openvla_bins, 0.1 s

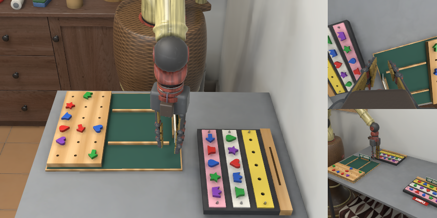R 15 89 1122, 0 77 63, -98 -14 17, 36. Base. Camera 871, 1 -77 -64

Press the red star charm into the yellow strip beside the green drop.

112 121 136 128 131 132 70 128 128 128
